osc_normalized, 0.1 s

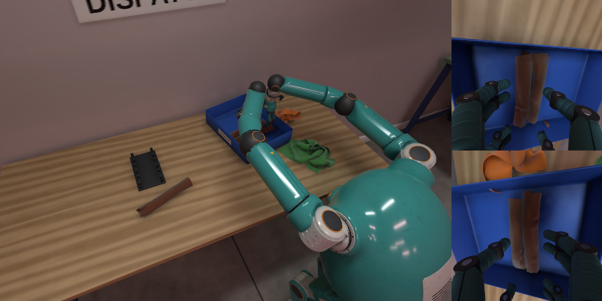R 675 -53 120, 24 -1 -97, -97 -2 -24, 53, tips 0 -36 145, 12 34 147, -12 35 146. L 672 48 122, 23 0 -97, 97 2 23, 53, tips 0 36 145, 12 -35 147, -12 -35 147. Base. Camera -85 678 977, 57 -39 -72, -56 -83 1

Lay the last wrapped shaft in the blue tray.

[-0.054, 0.000, 0.007, 0.001, 0.027, 0.000, 0.16, 0.000, 0.000, 0.000, 0.000, 0.000, 0.000, 0.000, 0.000, 0.000, -0.054, 0.002, 0.010, -0.003, 0.022, 0.000, 0.16, 0.000, 0.000, 0.000, 0.000, 0.000, 0.000, 0.000, 0.000, 0.000, 0.000, 0.000, 0.000]
